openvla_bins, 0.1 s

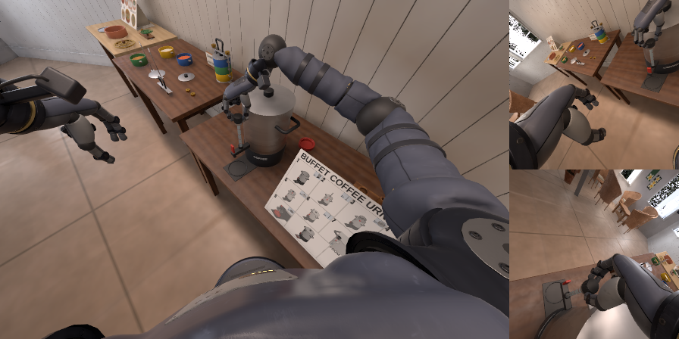R -59 -187 595, 0 56 83, -100 -5 3, 26, tips 15 26 125, 24 66 126, 6 66 126, -9 40 65, -21 39 60. L -296 -49 354, 0 56 83, 17 82 -55, 47, tips 15 -16 125, 24 -78 126, 6 -78 126, -10 -40 66, -21 -39 59. Base. Camera 1428, 0 -56 -83

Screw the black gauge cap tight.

127 128 128 128 138 142 26 129 135 126 128 125 127 128 125 127 128 129 126 128 128 126 128 128 128 128 128 128 124 128 128 128 128 128 128 128 128 128 128 128 128 128 128 128 128 128 128
